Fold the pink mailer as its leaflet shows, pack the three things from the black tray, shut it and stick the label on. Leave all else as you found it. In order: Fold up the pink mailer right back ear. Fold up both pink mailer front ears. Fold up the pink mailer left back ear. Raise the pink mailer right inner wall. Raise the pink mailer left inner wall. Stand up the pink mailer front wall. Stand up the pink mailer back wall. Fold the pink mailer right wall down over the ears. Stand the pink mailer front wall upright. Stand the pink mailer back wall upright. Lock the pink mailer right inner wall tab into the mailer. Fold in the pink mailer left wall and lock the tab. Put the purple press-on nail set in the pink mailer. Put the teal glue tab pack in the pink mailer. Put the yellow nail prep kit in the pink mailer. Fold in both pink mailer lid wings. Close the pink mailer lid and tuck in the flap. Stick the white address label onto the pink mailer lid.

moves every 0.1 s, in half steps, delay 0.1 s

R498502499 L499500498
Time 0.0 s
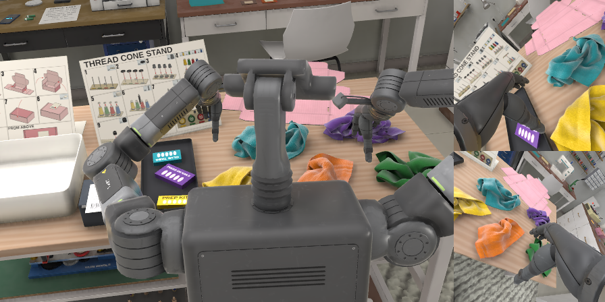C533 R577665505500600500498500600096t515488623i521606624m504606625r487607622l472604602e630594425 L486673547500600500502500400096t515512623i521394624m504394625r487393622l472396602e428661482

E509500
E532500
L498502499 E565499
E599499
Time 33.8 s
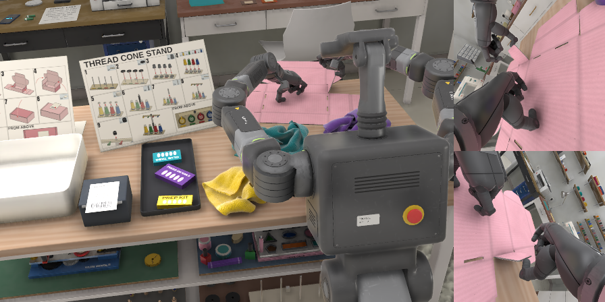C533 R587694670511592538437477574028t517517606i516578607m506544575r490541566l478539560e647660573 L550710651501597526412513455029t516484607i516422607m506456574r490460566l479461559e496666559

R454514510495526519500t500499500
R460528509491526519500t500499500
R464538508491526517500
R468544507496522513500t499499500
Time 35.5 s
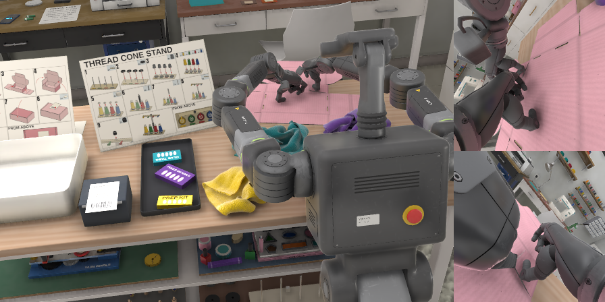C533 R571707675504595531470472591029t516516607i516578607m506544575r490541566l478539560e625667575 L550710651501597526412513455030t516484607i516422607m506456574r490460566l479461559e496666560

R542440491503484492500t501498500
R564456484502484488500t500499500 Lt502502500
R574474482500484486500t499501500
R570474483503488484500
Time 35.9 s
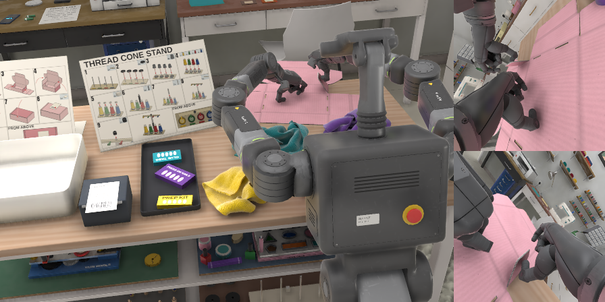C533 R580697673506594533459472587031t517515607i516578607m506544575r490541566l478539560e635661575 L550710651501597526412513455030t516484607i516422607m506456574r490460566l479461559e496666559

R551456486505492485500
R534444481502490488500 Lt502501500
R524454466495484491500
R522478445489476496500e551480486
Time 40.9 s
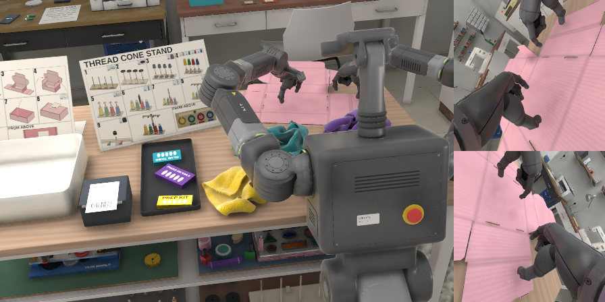C533 R599702645505598519424492565049t515503623i515591625m506544575r490541566l478539560e670660565 L547702643491598519431507428048t515496623i514409625m506456574r490460566l479461559e489648553

R483498471494522497500t500495500i500504500 L472500487494508501500t502506500i500496500
R483498471494524497500t500495500i500504500 L472500487494508501500t499505500i500496500
R483500471494524499500t500495500i500505500 L472500485494508501500t498506500i500495500
R484500473494524499500t500495500i500504500 L472500485494508501500t498502500i500498500
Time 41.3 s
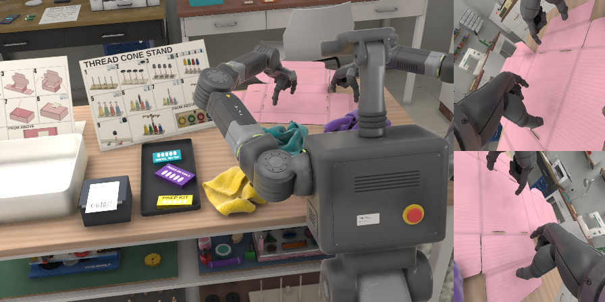C533 R596702639509599514435496576056t515499624i515596625m506544575r490541566l478539560e669655565 L542702640491598515428504431056t516501624i515404625m506456574r490460566l479461559e485649552

R484498473494524499500t500496500i500504500 L472498487494506501500t500504500i500496500
R488498478494518497500t500497500 L480500488494506501500
hold
R499502494 Lt500501500
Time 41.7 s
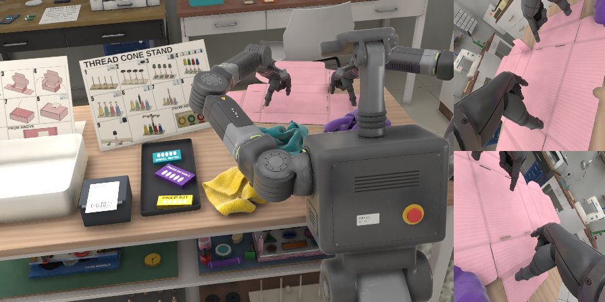C533 R593701634512599508448499585064t514493624i515601625m506544575r490541566l478539560e666652566 L537701638491599511424500435064t515506624i515399625m506456574r490460566l479461559e482651551

hold
L500500498
R500504498 L498504498
R500516498 L498516498e504502503
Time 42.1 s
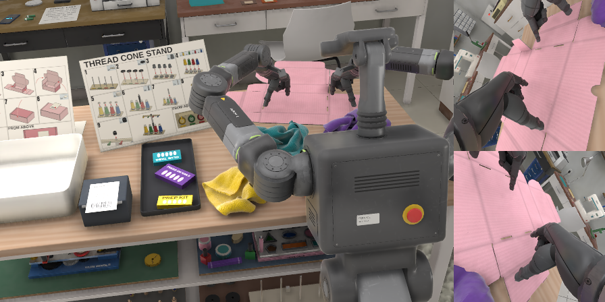C533 R593702633512599507449500586064t515492624i515600626m506544575r490541566l478539560e666652566 L536701638491599510424500435065t515507624i515399625m506456574r490460566l479461559e482651551

R500530498 L500530498e504506503
R500534498 L500534498
R500526498 L500526498
R500516498 L500516498
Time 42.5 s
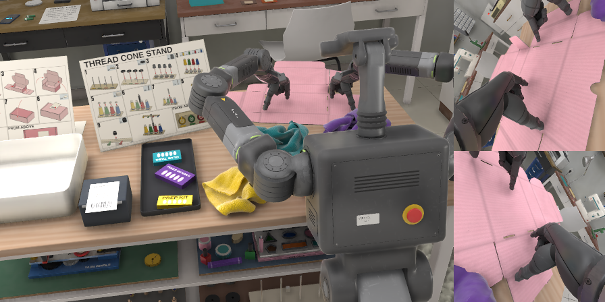C533 R592706634512599507449500586064t515492624i515600626m506544575r490541566l478539560e666654566 L536706638491599510424500435065t515507624i515399625m506456574r490460566l479461559e482652551

L500506498
hold
hold
R503506507500496500500t501501500i501502499 L503504496500494500500
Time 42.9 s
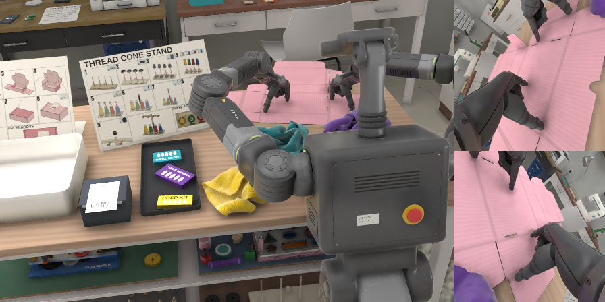C533 R592707633512599508448500586065t514492624i515600625m506544575r490541566l478539560e666654566 L536707638491599511424500435065t515508624i515399625m506456574r490460566l479461559e482653551

R504506515500490500500 L503504494500488500500i501500500
R505506521500486500500 L503504492500486500500
R507506521500486500500 L504504490500486500500t502500500
R507506521500486500500i500506498e493504505 L506504491500486500500
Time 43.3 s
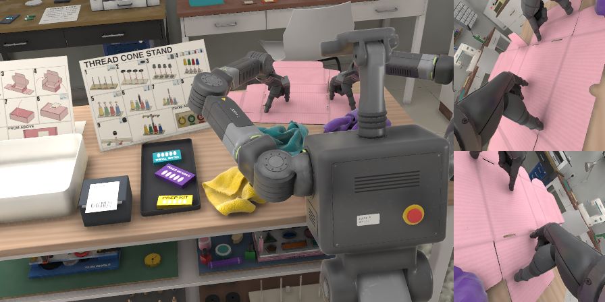C533 R593707636511599509443499582064t516491624i515597626m506544575r490541566l478539560e666656567 L537707637490599510429500430065t514507624i515399625m506456574r490460566l479461559e482651551

R507506519498486500500i500507498 L506504491500486500500
R504506513t499502501i500508497
Ri500508497 L501504496500496500500t503500500
Rt499502501i500506497
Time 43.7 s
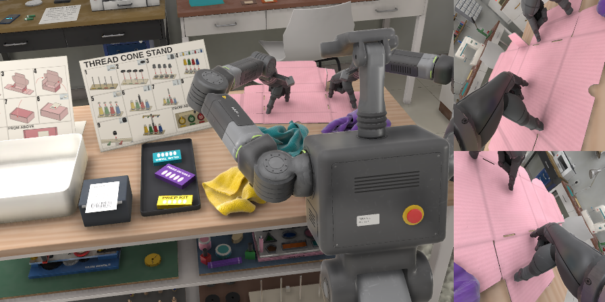C533 R594707640510599509437500578065t516492624i515600626m506544575r490541566l478539560e665657567 L537707636490599509434500425065t514508624i515400625m506456574r490460566l479461559e482649550

Ri500506497 Li500499499
Rt499504501i500501500m500500499l500500499 Lt503499501
R503506505500496500500t499508502i500495502m500500497r500500498l501500498 L503504494500496500500i500498499
R506506511500492500500t499512502i500490502r500500497l501500497 L507504493500492500500i500497498
R507506517500488500500i500490502m500500497 L510504490500488500500t503499500i500496498e512478500
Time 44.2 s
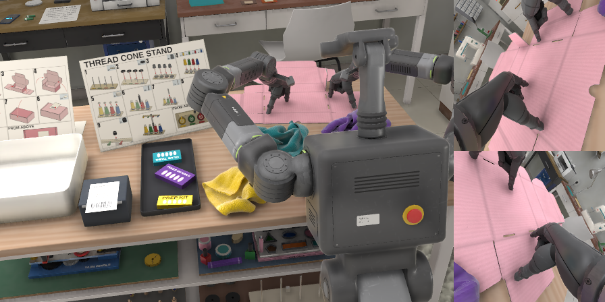C533 R594707640510599509437500577063t516493625i515599626m506544574r490541566l479539559e665657567 L537707636490599510435501424064t515508624i515401626m506456574r490460566l479461559e482649550

R509508518500486498500m500500497r500500497l501500497 L512504490500486500500t502499501
R511510518500484498500m500500497r500500497 L514504490500484500500t501495502i500503501m500500499r500500499
R513510520500484500500t499503501i499502500m500500497l501500498 L516504491500484500500t501490502i500508502m500500497r500500497l501500497
R511510516500488500500t499500500i499505499m500500497r500500497l500500498 L512504492500488500500
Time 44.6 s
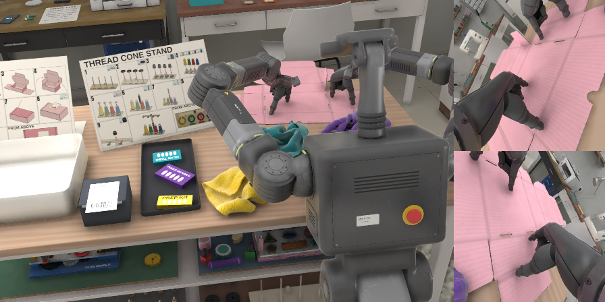C533 R594706643510599510431500572051t516500626i516589628m506544570r490541562l479539556e664659568 L539707635489599509441501419064t514507624i515401626m506456574r490460566l479461559e484644550

R509512510t499498500i499507499m500500497l500500498 Lt502491502i501507502m500500497r500500497
Rt499500499i500503499r500501498l500501498 Lt503494501i501504501m500500497r500500497l501499497
Rt498500500i500501500m500501498 Lt503497501i501501500m500500497
Rt498503500i500499500m500501498r499501498l500501499 Lm500500497r500500497
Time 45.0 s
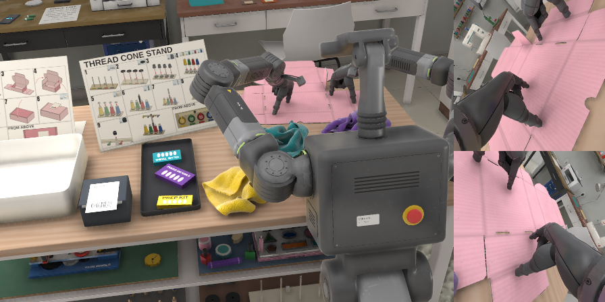C533 R595707646509599511426500567053t517500626i515593627m506544566r490541559l479539553e663660569 L540707634488599508446501416055t513502626i515406627m506456570r490460562l479461556e485642549

R504508499t498503500 Ll500500498
R504500499t498500500i500502500m500500501r500500501l500500501 L503496496t502500500i500497499m501500500r500499500l501500500
R504490499500500500500t498494499i500507499m500500506l500500503 L501486496t502505499i500491498m500500504r500500503l500500502
R508478499500504500500t498488497i500512497r500499507l500499503 L494476497498498500500t502510497i500486496m500500506r500500504l500500506
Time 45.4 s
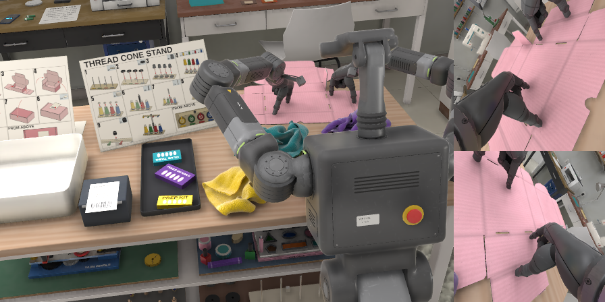C533 R596706646510599510426500567054t517500626i515594627m506545564r490541558l479540553e663660569 L541707634488599508446501416054t513501626i515409627m506456568r490460560l479460553e485642549

R511472496500510502500m500500506l500499506 L485472495498494500500t501510497
R522478492499520504500t500493498m500499505e512476490 L463478492498488498500m500500503r500500502
R533490487497530506500r500500502l501499503 L443490490499482496500r500500502l500500501
R539498486497536506500r500500501l501500501 L433500491499480494500r500500502
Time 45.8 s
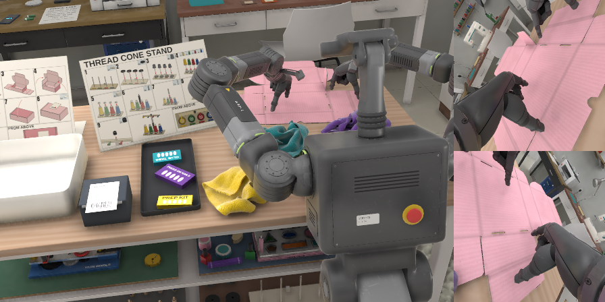C533 R598702645509599509431500572071t515489623i515605624m506544572r490540565l478539559e665657567 L538702633489599506449500414068t515511623i515399625m506456574r490460564l479460559e484640547

R541502487497538506500r500500501 L430504492497478493500e468498476
R540502489497538506500 L430502492497478493500e471498479
R540502489497538506500 L435500491497478493500e471498477
R537514488495534503500 L441514490497482495500
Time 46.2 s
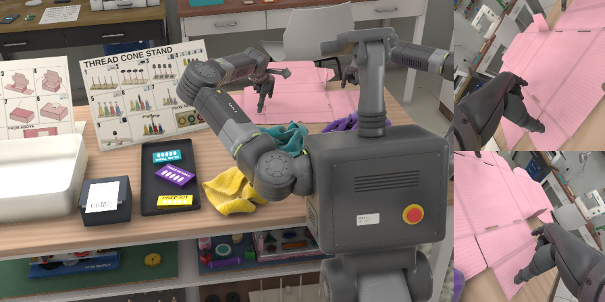C533 R606702643507600505451499587072t515488623i515605624m506543574r490540566l479539560e671654564 L524702632492600504463501407069t515512623i515399625m506456574r490460566l479461559e476639542

R528526491497526504500 L452524494499486496500
R517534493498516502500 L470534495e484524499
R507532497 L490532498500496500500e491526507
R500520498 L500520498
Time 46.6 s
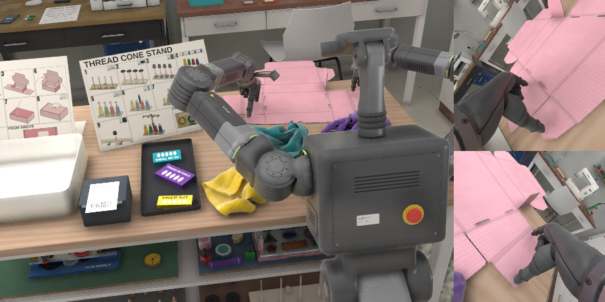C533 R612706641505600502469499595072t515488623i515605624m506543574r490540566l479539560e674655562 L514705631495600502472500404069t515512623i515399625m506456574r490460566l479461559e471642539

hold
Li500494498
hold
Li501494498
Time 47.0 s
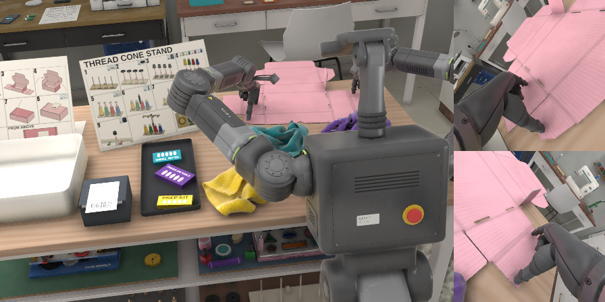C533 R612707641505600502469500595072t515488623i515606624m506543574r490540566l479539560e674656562 L514707631495600502473500404070t515512623i515398625m506456574r490460566l479461559e471644540

Ri501500500 Li501495498
Rt501501500
hold
hold
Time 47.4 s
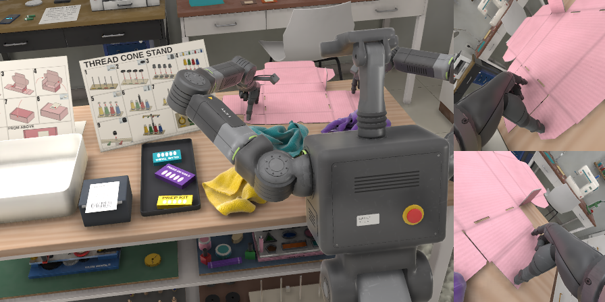C533 R612708641505600502469500595072t515487623i515606623m506543574r490540566l479539560e674656562 L514708631495600502473500404072t515512623i515394624m506456574r490460566l479461559e471644540

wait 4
Rt502502501 Lt500498500
Lt500497500
Ri501499500 Lt501496501
Ri501498500
Ri501497501 Lt501496501
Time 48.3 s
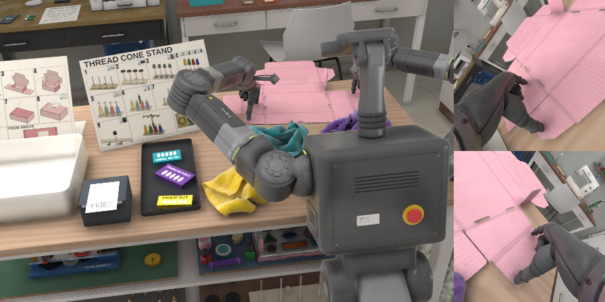C533 R612707641505600502469500595072t515487623i515606623m506543574r490540566l479539560e674656562 L514708630495600502473500404070t515511623i515394624m506456574r490460566l479461559e471644540

Rt501502500i500496501 Lt501497501
Ri500494502 Lt501498500
Ri500493502
R500504500500498500500t502504500i501492502 L500504498
R501504506500496500500t502504501i501491503 L503504494500496500500t500497501i500497499
R502506513500492500500i501491502 L506504489500492500500
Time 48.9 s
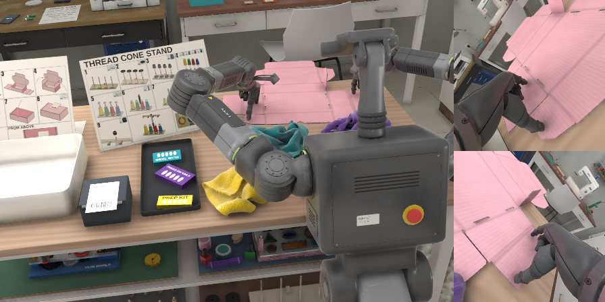C533 R612707642505600502468499595068t516489623i516602624m506543574r490540566l479539560e674656562 L514708630495600501473500404069t515509623i515394624m506456574r490460566l479461559e471644540

R503506517498490500500t501502501i500492502 L511504486500490500500t501498501
R503508519498490500500t499501500 L511504486502490500500i500501500
R503510519498490498500t498498500 L510504488502490500500t503500500i500502501
R505512519498490498500t498496500 L510504488500490500500i500502501e496502497
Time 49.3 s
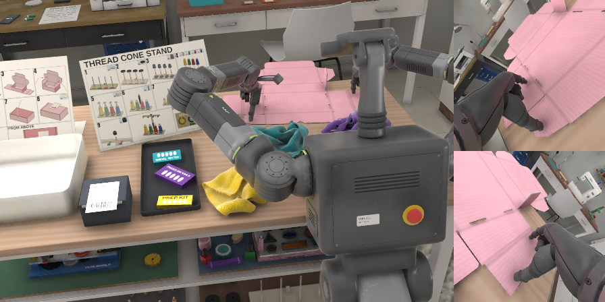C533 R612707645504600503463499593061t517492623i516592627m506543574r490540566l479539560e673657563 L516707628494600501479500402068t514508623i515393623m506456574r490460566l479461559e471642539

R505512519498490498500i500502500 L511506486500490498500t504501500
R505512521498490500500i500503500 L509504485500490498500
R503512521496490497500i499504499 L509504485500490500500
R505512519496490497500i499505499 L508504487502490500500
